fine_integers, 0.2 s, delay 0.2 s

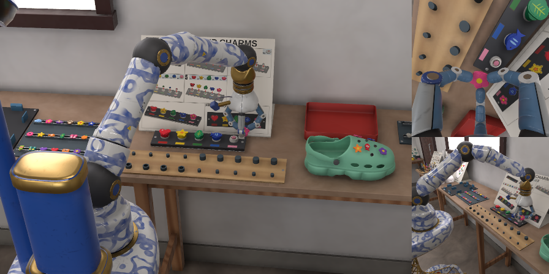R 542 -288 58, 0 1 -100, 100 0 0, 28, tips 0 -23 133, 18 11 132, -19 11 131. Base. Camera -1129 -495 1236, 80 15 -58, 16 -99 -4
54192,-28806,5822,-22122,-22163,-98,2840,0,-2343,13260,1843,1090,13152,-1872,1107,13108,0,0,0

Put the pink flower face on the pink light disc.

56382,-25601,5636,-22103,-22163,-156,1338,0,-2010,13083,1444,796,12941,-1471,808,13008,0,-4,0
